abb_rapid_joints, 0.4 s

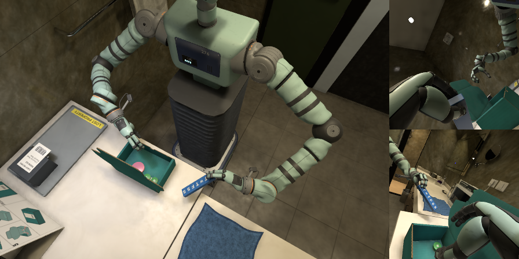R joints 37 46 -30 117 91 -60 20, 443 -58 989, -4 47 -88, 59 72 36, 53, tips 13 6 105, 18 72 105, 3 72 105. L joints 21 73 -44 96 -7 65 33, 420 237 954, 29 -83 -48, -16 45 -88, 10, tips 13 -27 104, 16 -49 105, 4 -49 105. Torso joints 270. Base. Camera 660 331 1757, -41 -26 -87, -50 86 -2
T_ROB_R: MoveAbsJ [37.3,46.1,-30.1,116.7,91.4,-59.9,20.4], vmax, fine, tool0;
T_ROB_R: g_MoveTo 53.4;
T_ROB_R: Set_thumb [12.8,6.0,104.6];
T_ROB_R: Set_index [17.7,72.3,105.5];
T_ROB_R: Set_middle [3.3,71.5,105.0];
T_ROB_L: MoveAbsJ [20.7,72.6,-43.8,96.2,-7.3,64.7,32.9], vmax, fine, tool0;
T_ROB_L: g_MoveTo 9.5;
T_ROB_L: Set_thumb [12.8,-26.9,104.4];
T_ROB_L: Set_index [16.3,-48.8,105.3];
T_ROB_L: Set_middle [3.5,-49.2,104.8];
Set_torso [270.0];
Set_base [0.0,0.0,0.0];

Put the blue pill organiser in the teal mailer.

T_ROB_R: MoveAbsJ [42.9,46.6,-33.6,114.8,93.4,-64.9,26.2], vmax, fine, tool0;
T_ROB_R: g_MoveTo 47.6;
T_ROB_R: Set_thumb [13.0,8.4,104.6];
T_ROB_R: Set_index [17.7,70.4,105.5];
T_ROB_R: Set_middle [3.3,70.5,105.0];
T_ROB_L: MoveAbsJ [15.1,65.8,-41.0,109.2,-0.4,50.9,27.9], vmax, fine, tool0;
T_ROB_L: g_MoveTo 0.0;
T_ROB_L: Set_thumb [15.8,-48.0,96.3];
T_ROB_L: Set_index [16.5,-33.2,98.5];
T_ROB_L: Set_middle [3.8,-43.7,102.3];
Set_base [-0.1,0.0,0.0];
